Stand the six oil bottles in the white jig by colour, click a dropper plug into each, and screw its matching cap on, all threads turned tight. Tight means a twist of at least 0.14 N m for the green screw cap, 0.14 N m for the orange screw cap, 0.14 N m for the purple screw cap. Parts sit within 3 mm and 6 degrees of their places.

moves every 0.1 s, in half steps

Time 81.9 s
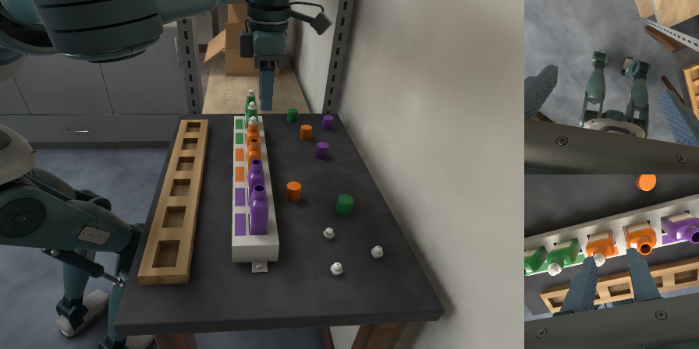C538 R503565382500600499503499400033e466513319 L393501499499600500582500443110e320459490

R564502428500504500500
R564514426500504500500
R566518426500504498500e489500492
R566520426500504498500e498502498
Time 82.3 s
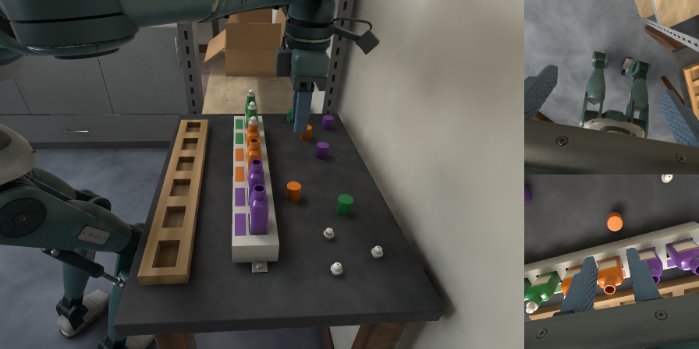C538 R515568368499600499501499400033e462512316 L393501499499600499582500443110e319459490

R566520426500504500500e502502502
R566520426498504500500e509502507
R564520428498504498500e516510510
R565522430500504498500
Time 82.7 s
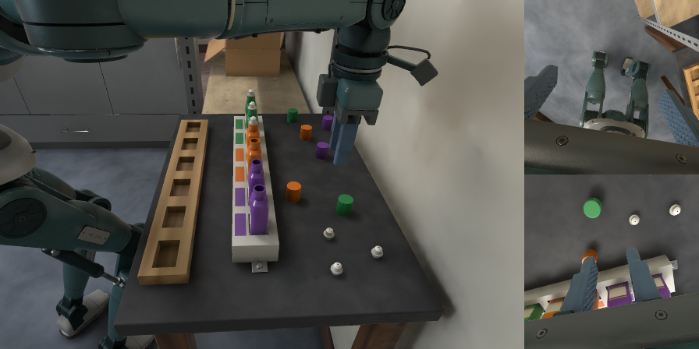C538 R531572350499600499498499400033e464513317 L393501499499600500582500443110e320459490

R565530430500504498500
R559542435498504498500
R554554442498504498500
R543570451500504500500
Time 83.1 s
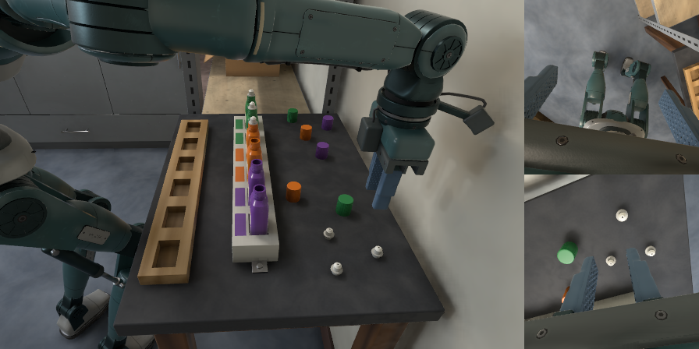C538 R542581337499600499495499400033e470515322 L393501499499600500582500443110e319459490

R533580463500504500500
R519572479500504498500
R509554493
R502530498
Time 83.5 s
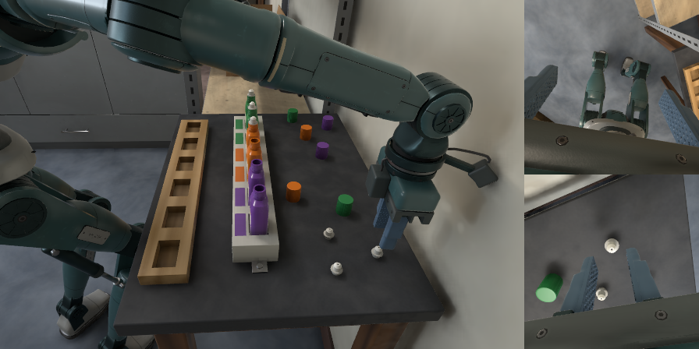C538 R547596332499600500493500400033e476519328 L393501499499600500582500443110e319459490

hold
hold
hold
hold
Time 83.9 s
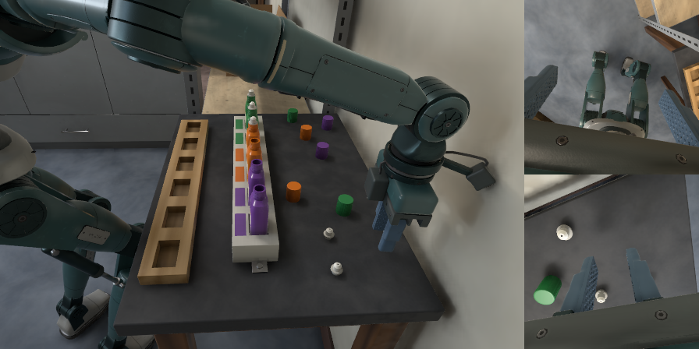C538 R546597332499600500493499400033e476519328 L393501499499600500582500443110e319459490

R505500509500498498500
R513500520499496494500
R518500530499494492500
R521500533499494490500
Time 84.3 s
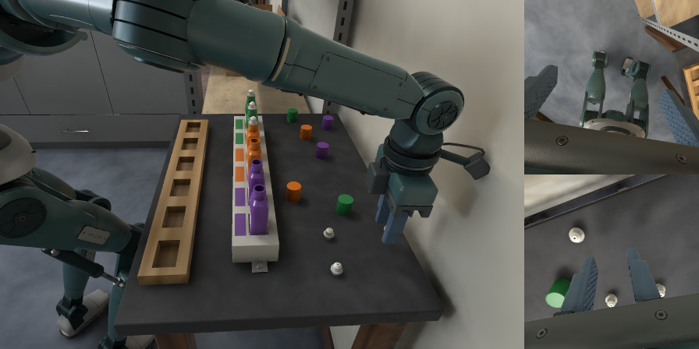C538 R550597337504600499496499400033e476519329 L393501499499600500582500443110e320459490

R521502535501492490500
R521500535501492490500
R518500528501494492500
R513500518499498494500
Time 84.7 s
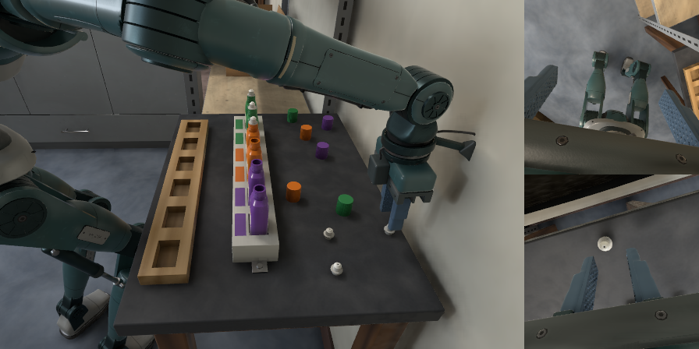C538 R554597343511599499501499400033e478520330 L393501499499600500582500443110e320459490

hold
hold
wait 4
R498500500
hold
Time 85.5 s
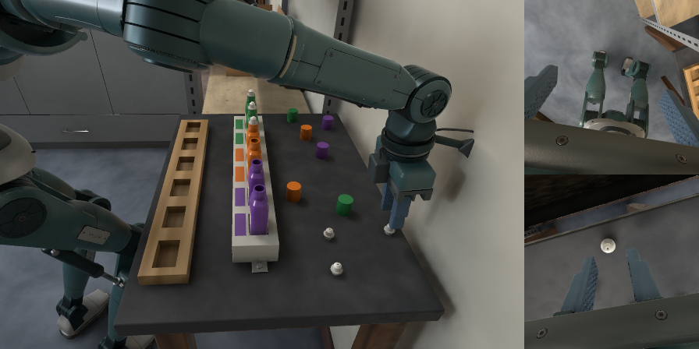C538 R554597344511599499500499400033e478520330 L393501499499600500582500443110e320459490

hold
hold
R507516503
R511532506
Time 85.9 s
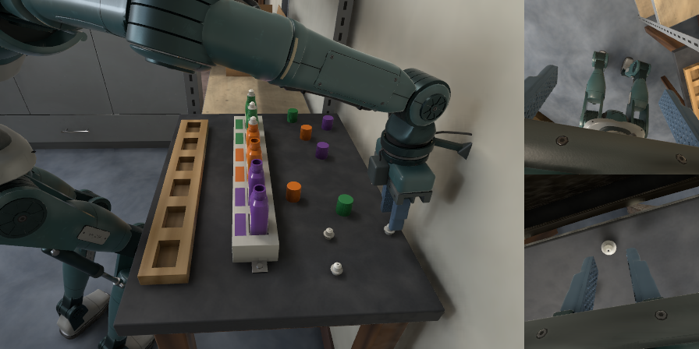C538 R555599344511599499500499400033e478520331 L393501499499600500582500443110e320459490

R509536505500498500500
R504528499500498500487
R502516498
R502508500
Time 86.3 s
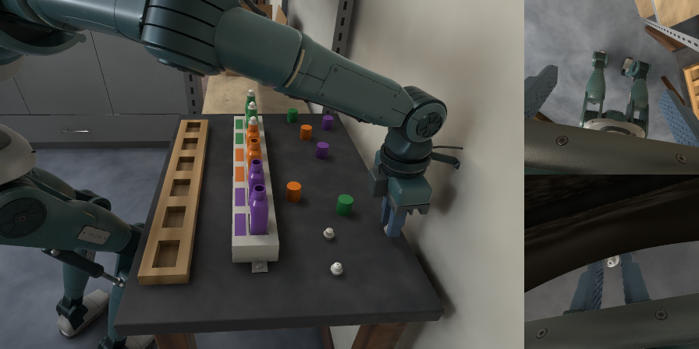C538 R556605344511599499501499400020e481522335 L393501499499600500582500443110e319459490

R500504502
hold
hold
R500500498500500500487
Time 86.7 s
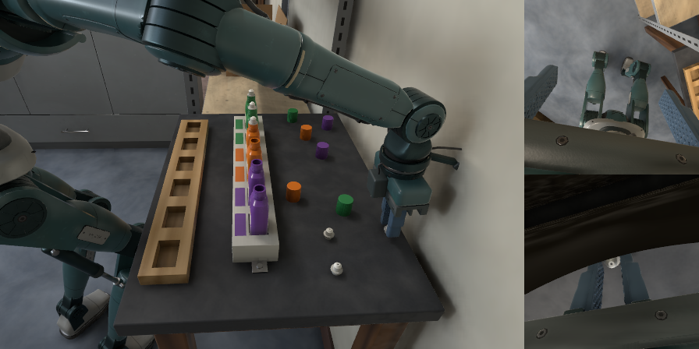C538 R556605345511599499501499400020e481522335 L393501499499600500582500443110e319459490

hold
hold
hold
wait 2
R494470503500504500500
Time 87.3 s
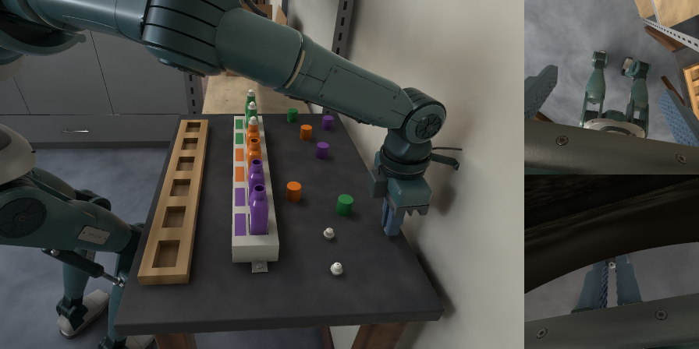C538 R556605345511599499501499400011e481522335 L393501499499600500582500443110e319459490

R485442506500508500500
R462432518500502500500e463480451
R440438531501494504500e454482448
R423448538501494508500e457484454
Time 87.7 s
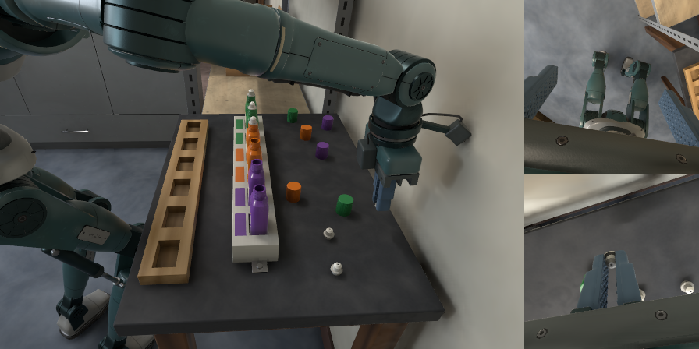C538 R548592348511599499500499400011e473518325 L393501499499600500582500443110e320459490

R415456541500498514500
R413458541500500516500
R411460543500500516500
R413460541
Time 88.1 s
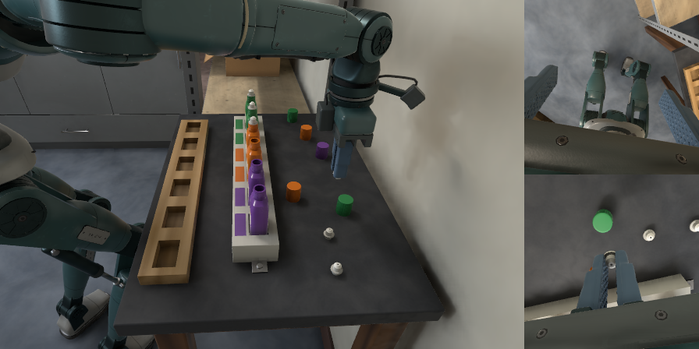C538 R530582357502600498501498400011e466514319 L393501499499600499582500443110e320459490

R413460543501500506500e466492475
R415460543
R417460542
R415458543
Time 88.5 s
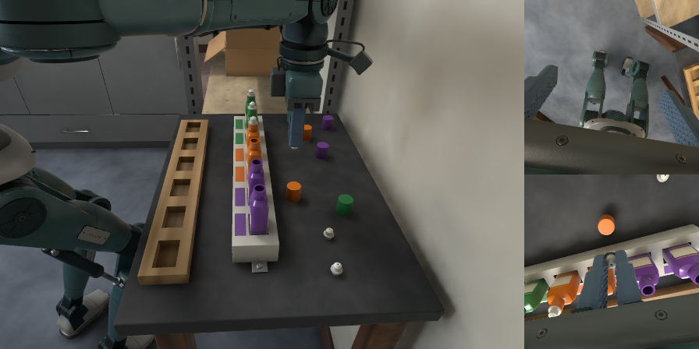C538 R511573366501600498501498400011e458512313 L393501499499600499582500443110e320459490

R417462540
R438486531e486504490
R459506522
R479510511
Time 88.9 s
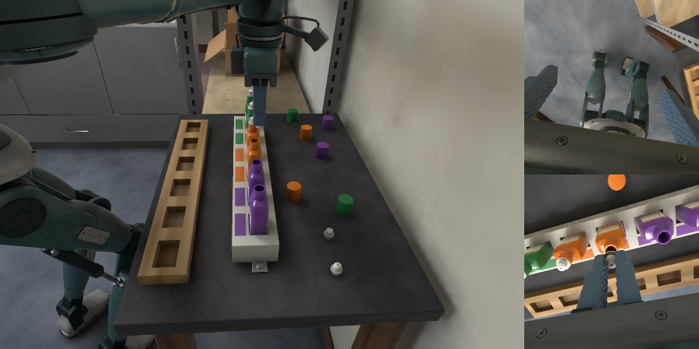C538 R498569373500600498501498400011e455512311 L393501499499600500582500443110e320459490

hold
hold
hold
hold
hold
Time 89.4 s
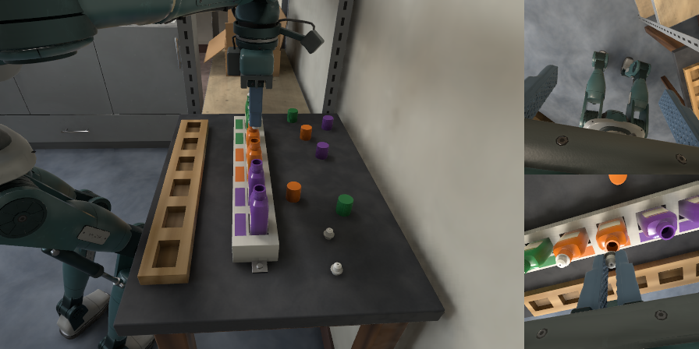C538 R497569373500600499501499400011e455512311 L393501499499600500582500443110e319459490

R498520498
R498538498
R498536498
R498526500
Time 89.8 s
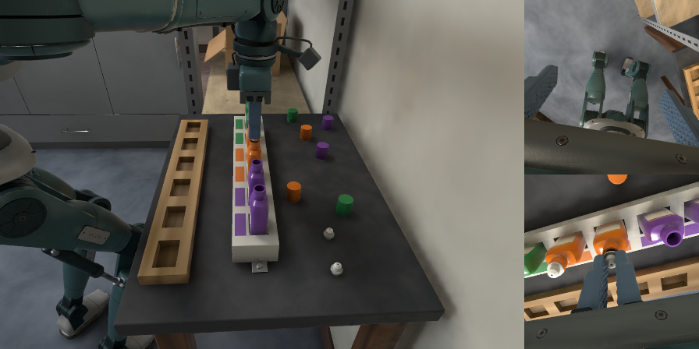C538 R496576373500600498501498400011e455511312 L393501499499600500582500443110e319459490

R500522500
R498524500
R498524500
R498528500
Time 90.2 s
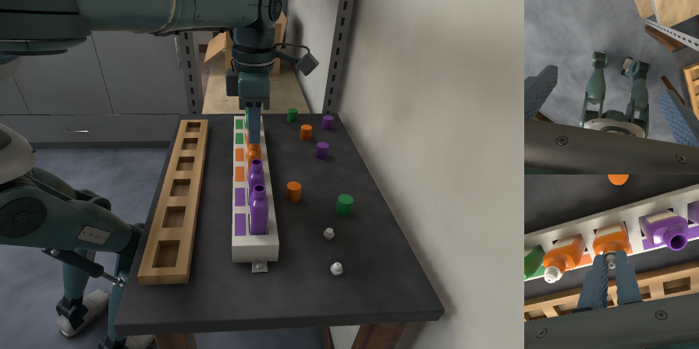C538 R496578373501600499501499400011e455511312 L392501499500600500582500443110e319459490

R498530500
R498526500
R498514500
R500498500
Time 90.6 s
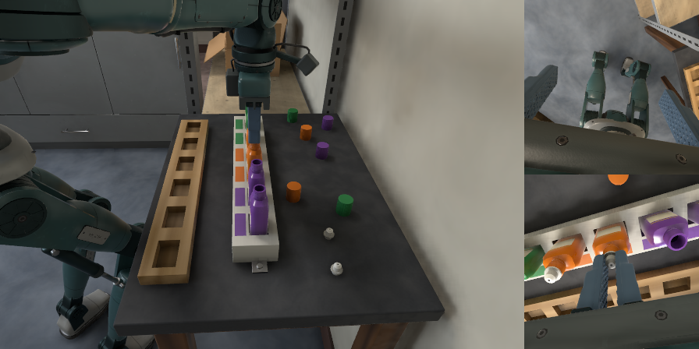C538 R496578373501600498501498400011e455511312 L393502499499600499582500443110e319459490

R500484500
R500474500
R498480500
hold
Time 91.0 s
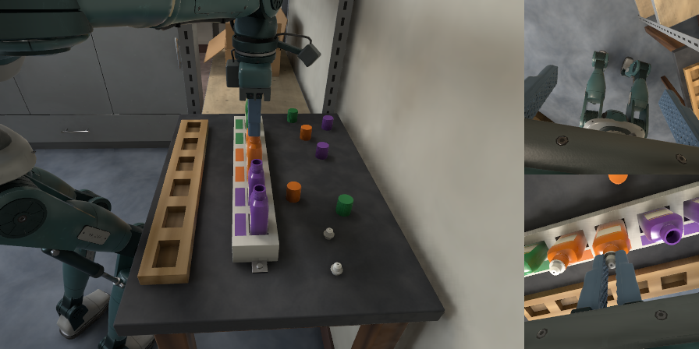C538 R496574373500600499501499400011e455511312 L393501499499600500582500443110e320459490

hold
hold
R500510500e502508500
R500522500
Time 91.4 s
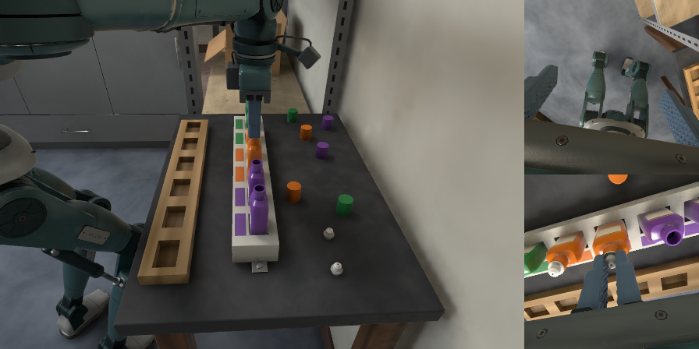C538 R496576373500600499501499400011e455511312 L393501499499600500582500443110e320459490

R500518500
R500510500500500500514
hold
hold
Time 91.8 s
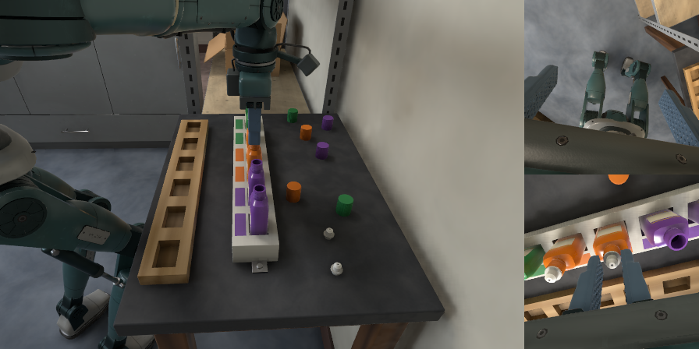C538 R496578373500600499501499400021e456511312 L393501499499600500582500443110e319459490

hold
hold
hold
R502472498500500500508
R507448493
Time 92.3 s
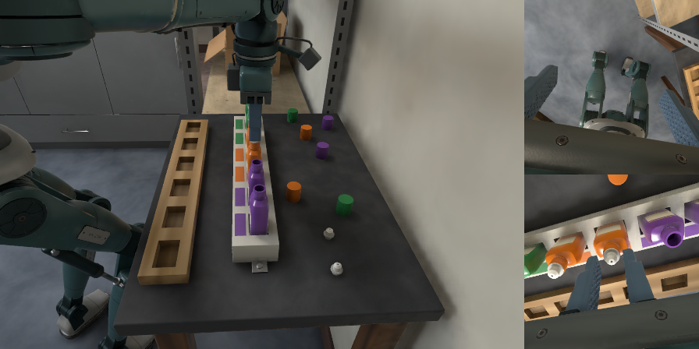C538 R497574373500600499501499400030e455511312 L393501499499600499582500443110e319459490

R527456476
R546480457
R557512445e498504498
R558538443e502508500
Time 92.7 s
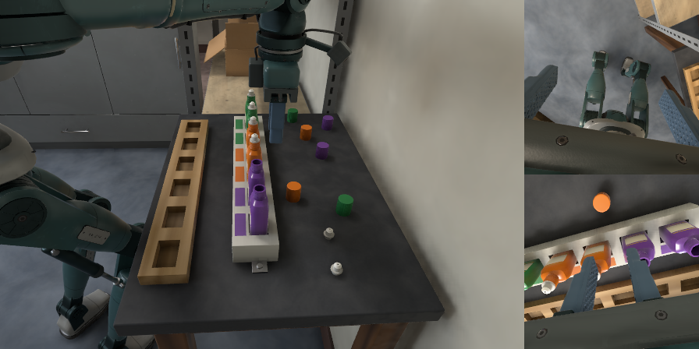C538 R507572363499600499501499400033e454511311 L393501499499600500582500443110e319459490

R559552445e509504505
R557554445e513508506
R557554445
R557554445
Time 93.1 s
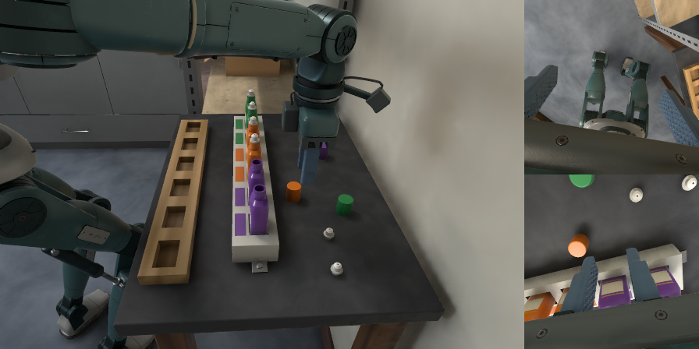C538 R517582353499600499501499400033e457513312 L393501499499600500582500443110e319459490

R555554446
R551552450
R536548467
R517542481
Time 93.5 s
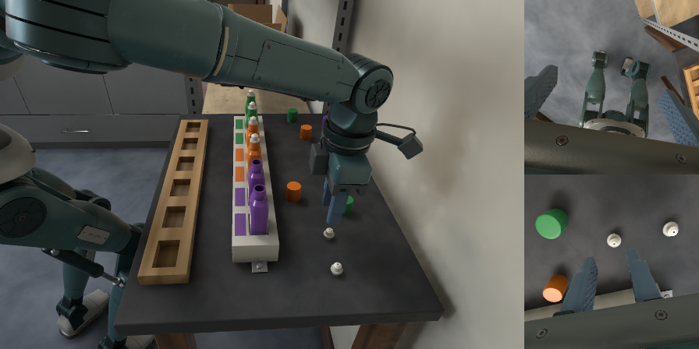C538 R528595342499600499501499400033e463515316 L393501499499600500582500443110e319459490

R507522493
R502506498
hold
hold
R500516500
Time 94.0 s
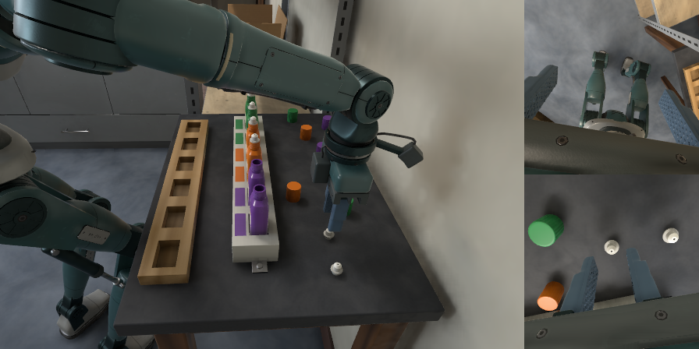C538 R529597341499600499501499400033e464515317 L393501499499600500582500443110e319459490

R500534500
R498536500e507510505
R498528500500500500487e505508503
R500516500e505504503
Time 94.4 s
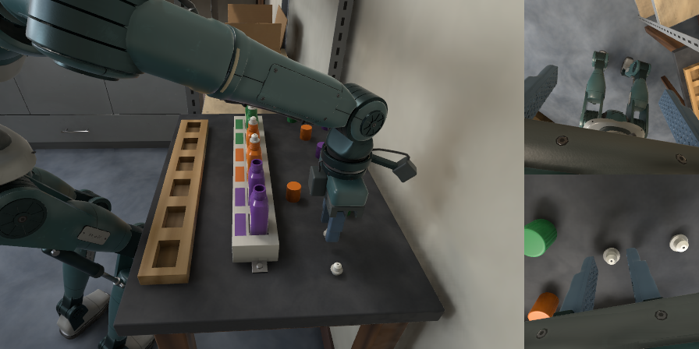C538 R529604341499600499501499400031e465517318 L393502499499600499582500443110e320459490

R500510500e505502503
hold
hold
R500500500500500500487
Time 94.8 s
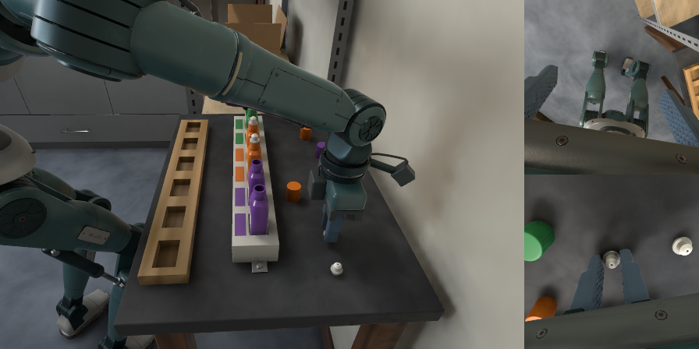C538 R529605341499600499501499400020e466517318 L393501499499600499582500443110e320459490

hold
R500500500
hold
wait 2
R498470500
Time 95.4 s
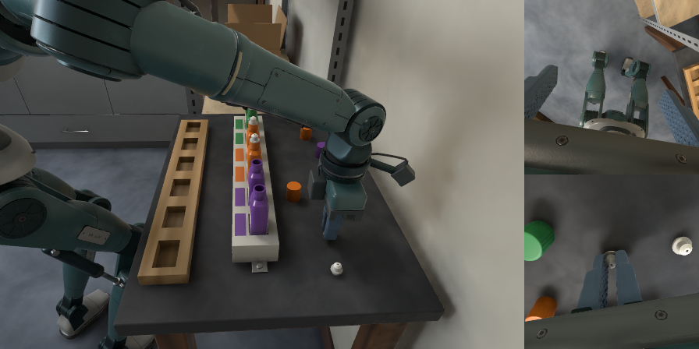C538 R529605341499600499501499400011e466517318 L393501499499600500582500443110e320459490

R494438503
R483418507
R472412514e460486474
R456418520e458486474
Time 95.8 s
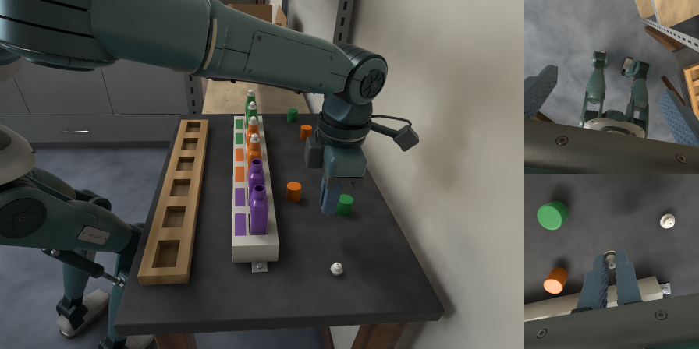C538 R525589343500600499501499400011e459514314 L393501499499600500582500443110e320459490

R445424526e458486476
R434432530
R426442535
R423452538
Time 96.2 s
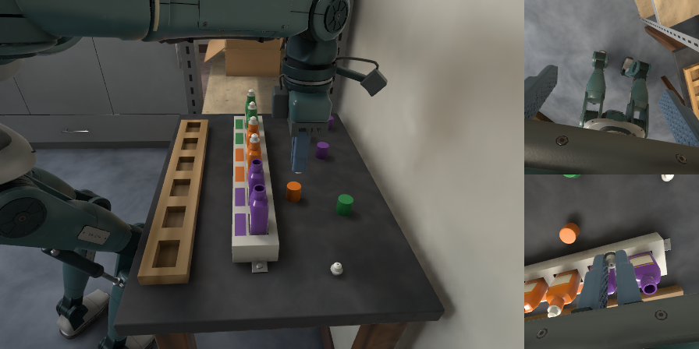C538 R513575348500600498501498400011e449510309 L393501499499600500582500443110e320459490

R422460536e459492484
R438482529e470498488
R458504520e483504492
R481510511e493502497
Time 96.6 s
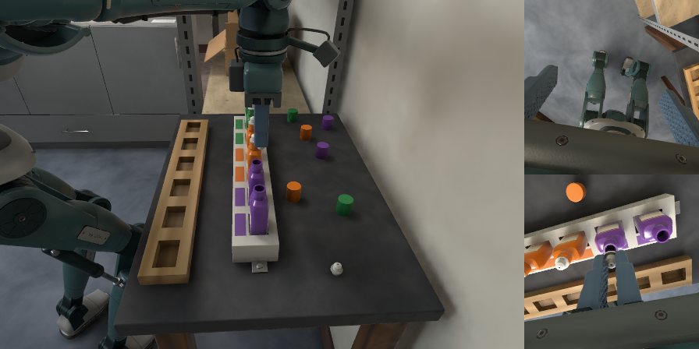C538 R499568355500600498501498400011e443509306 L393501499499600499582500443110e320459490

R494506503
hold
hold
R500520500
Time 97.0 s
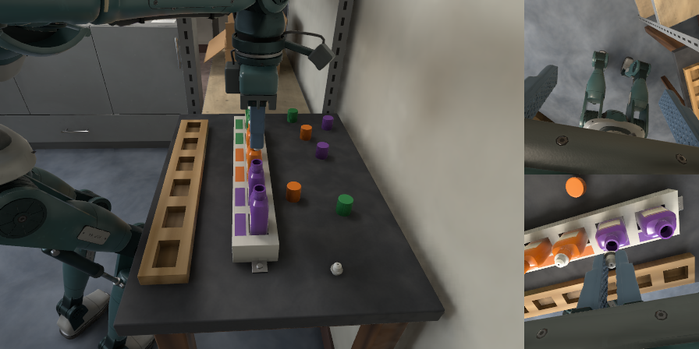C538 R497570356500600499501499400011e442509306 L393501499499600500582500443110e320459490

R500538498
R500536498
R500526500
R500522502
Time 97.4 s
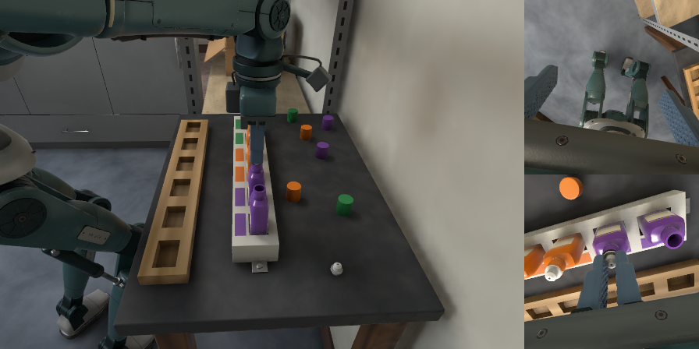C538 R497577356500600498501498400011e443509306 L393501499499600500582500443110e320459490

R500522500
R500524500
R500530500
R500528500
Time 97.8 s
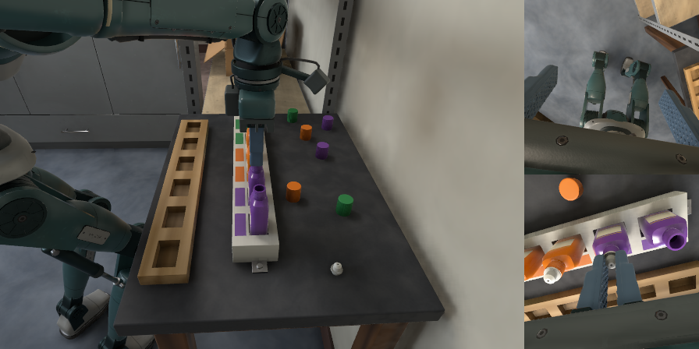C538 R497578356501600498501498400011e443509306 L392501500500600499582500443110e320459490

R500526500
R500514500
R500498500
R500484500e498504498
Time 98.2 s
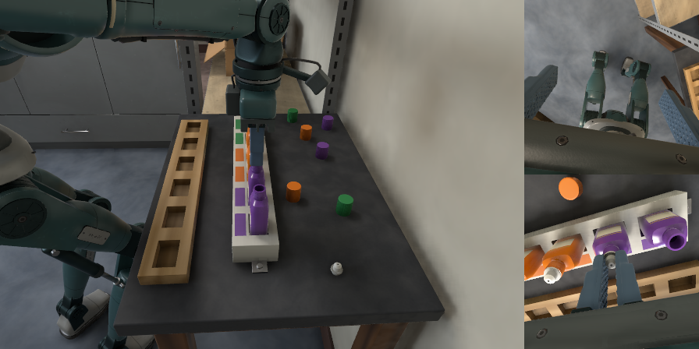C538 R497578356500600499501499400011e443509306 L393502499499600499582500443110e319459490

R500474500
R500480500
hold
hold
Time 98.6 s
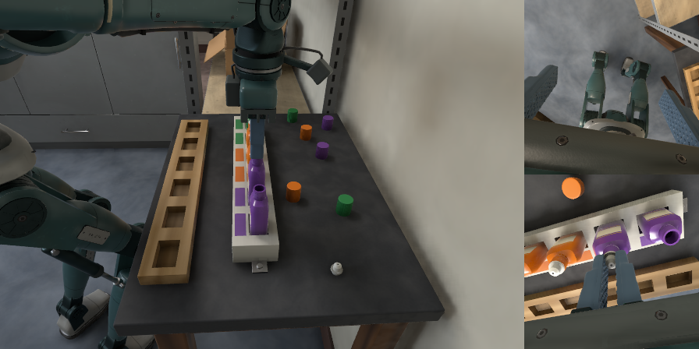C538 R497574356500600498501499400011e443509306 L393501499499600500582500443110e319459490

R500498500
R500500500
R500512500
R500522500
